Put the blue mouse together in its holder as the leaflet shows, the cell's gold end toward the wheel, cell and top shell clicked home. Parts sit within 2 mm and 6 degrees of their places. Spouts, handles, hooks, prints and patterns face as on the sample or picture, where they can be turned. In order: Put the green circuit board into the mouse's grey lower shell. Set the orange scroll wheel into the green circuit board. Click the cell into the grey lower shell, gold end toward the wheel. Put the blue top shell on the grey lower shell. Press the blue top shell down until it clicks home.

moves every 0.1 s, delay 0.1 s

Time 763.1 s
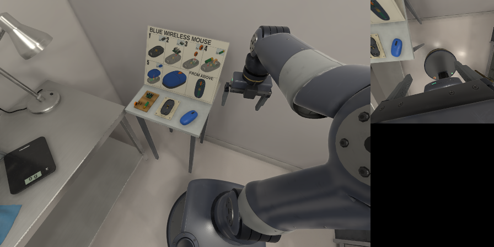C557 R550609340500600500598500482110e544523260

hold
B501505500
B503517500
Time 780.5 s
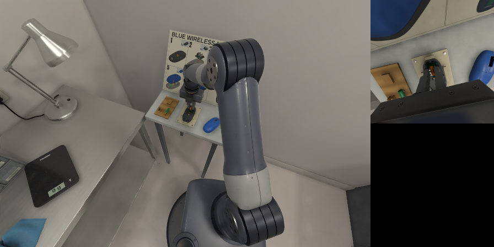C557 R508664381500600500593500463014e526551319

R501491499
R499489499
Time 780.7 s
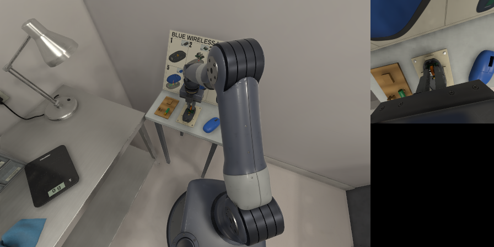C557 R508663381500600500593500463014e526551318

R495488499
R483492497500501500500
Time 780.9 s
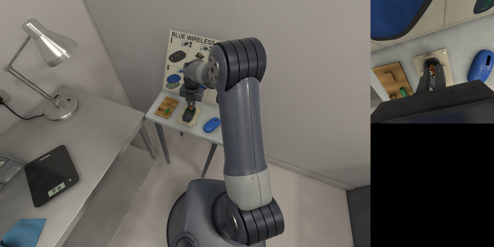C557 R508662381500600500593500463014e526550317

R471497495500502500509
R461500493500502500500
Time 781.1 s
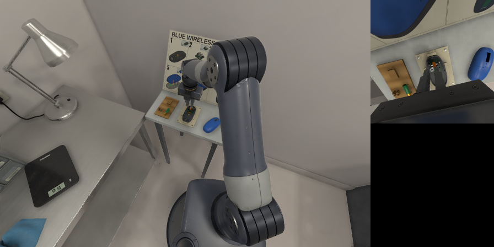C557 R504660381500600500593500463014e524550317

R455499493501502500500
R454499493501502501500
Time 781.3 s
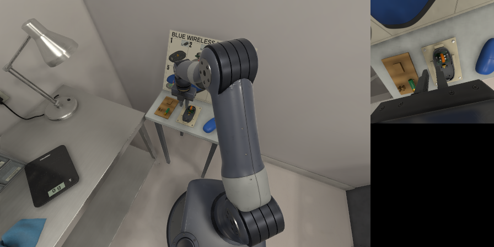C557 R493660379501600500592499461023e518551316

R457500493500502501500
R468501494
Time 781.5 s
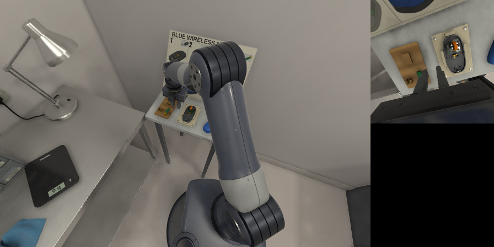C557 R485660379500600500592500460023e515552315

R477502496500501500500
R489503498
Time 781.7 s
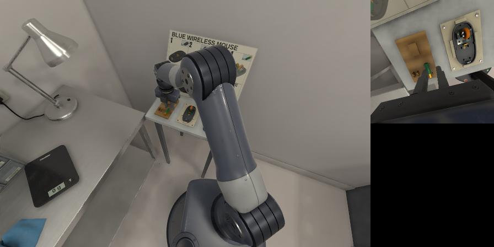C557 R477660377500600500591500459023e510554315

R497502499
hold
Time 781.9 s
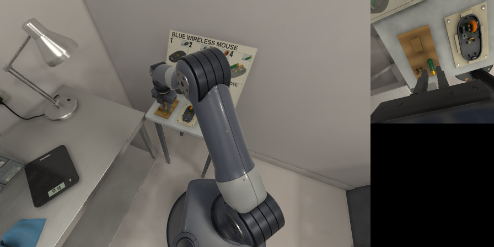C557 R475661377501600500591499458023e510555315

hold
hold
R500502499
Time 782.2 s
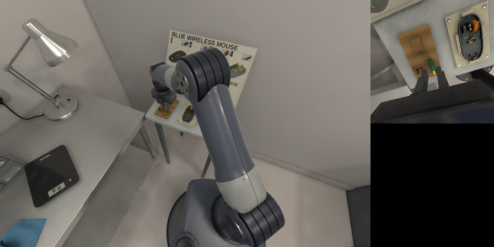C557 R475661377500600500591500458023e510555316

R500506499
R501512499
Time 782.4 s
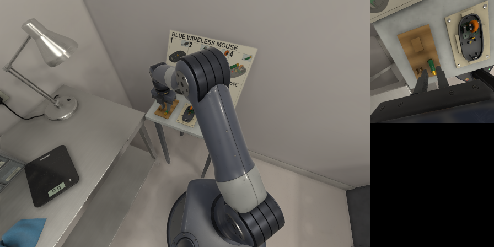C557 R475662377500600500591500458023e509556316

R502515499
R501513499
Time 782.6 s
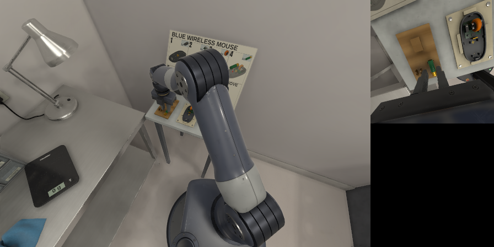C557 R475665377500600500591500458023e509557317

R501508499
hold
